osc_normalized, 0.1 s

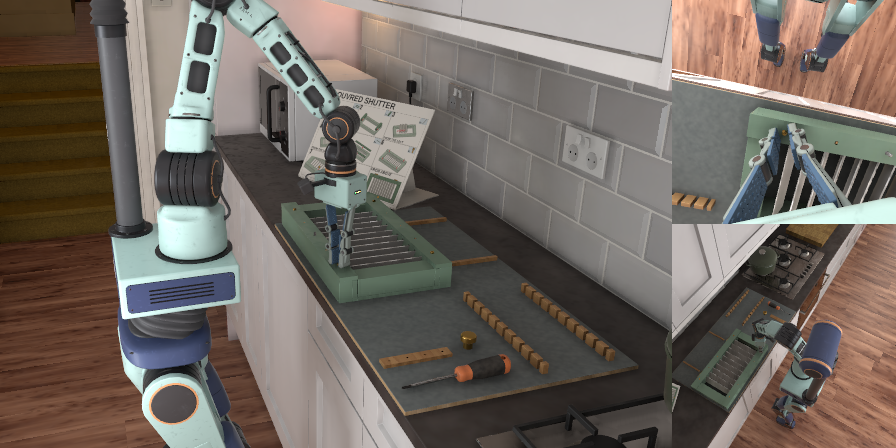R 330 -8 90, -1 0 -100, -45 89 0, 16. Base. Camera -135 -1335 712, 30 88 -36, 95 -32 1

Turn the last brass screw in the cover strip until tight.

[-0.002, 0.003, 0.002, 0.007, 0.000, 0.331, 0.76, 0.000, 0.000, 0.000]
